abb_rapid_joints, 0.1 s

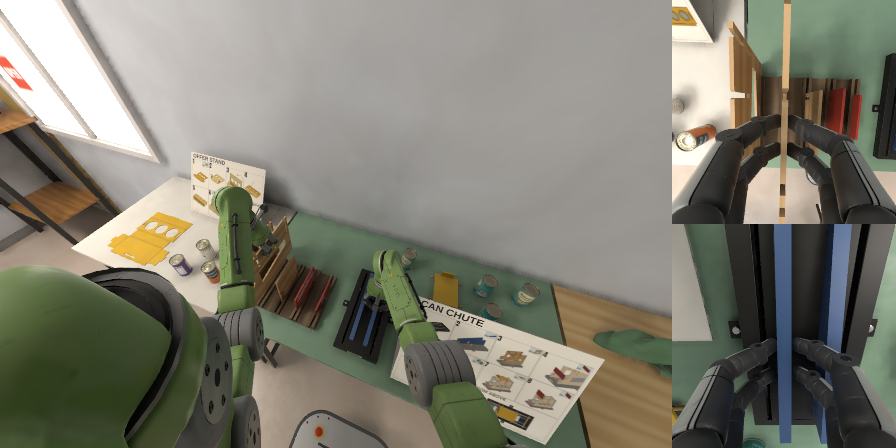R joints -28 22 29 28 152 93 89, 536 39 38, 1 0 -100, -1 100 0, 13, tips 18 -13 147, 18 15 147, -18 15 147, -18 -14 146. L joints 34 -13 70 56 52 -128 104, 484 439 235, 21 1 -98, 1 -100 -1, 0, tips 18 8 146, 18 -8 146, -18 -8 146, -18 8 146. Torso joints 834. Base. Camera 110 33 881, 64 25 -73, 37 -93 0
T_ROB_R: MoveAbsJ [-27.7,21.8,29.1,27.9,151.5,93.5,89.1], vmax, fine, tool0;
T_ROB_R: g_MoveTo 12.6;
T_ROB_R: Set_thumb [18.3,-13.4,147.1];
T_ROB_R: Set_index [18.4,15.2,146.9];
T_ROB_R: Set_middle [-18.4,14.7,147.0];
T_ROB_R: Set_ring [-18.4,-13.9,146.3];
T_ROB_L: MoveAbsJ [34.2,-12.5,70.2,55.5,52.3,-128.3,104.2], vmax, fine, tool0;
T_ROB_L: g_MoveTo 0.0;
T_ROB_L: Set_thumb [18.4,7.9,146.2];
T_ROB_L: Set_index [18.4,-8.1,146.1];
T_ROB_L: Set_middle [-18.4,-8.2,146.1];
T_ROB_L: Set_ring [-18.4,8.0,145.9];
Set_torso [834.1];
Set_base [0.0,0.0,0.0];

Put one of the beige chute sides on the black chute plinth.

T_ROB_R: MoveAbsJ [-27.5,19.4,33.1,29.3,149.9,97.5,87.2], vmax, fine, tool0;
T_ROB_R: g_MoveTo 15.9;
T_ROB_R: Set_thumb [18.3,-15.4,146.1];
T_ROB_R: Set_index [18.4,16.8,146.9];
T_ROB_R: Set_middle [-18.4,15.5,146.8];
T_ROB_R: Set_ring [-18.4,-15.5,146.3];
T_ROB_L: MoveAbsJ [30.2,-15.2,80.5,53.5,55.5,-136.7,112.7], vmax, fine, tool0;
T_ROB_L: g_MoveTo 0.4;
T_ROB_L: Set_thumb [18.4,-9.7,137.5];
T_ROB_L: Set_index [18.4,16.2,132.8];
T_ROB_L: Set_middle [-18.4,16.1,132.7];
T_ROB_L: Set_ring [-18.4,-16.0,132.6];
Set_base [-0.1,0.0,0.0];
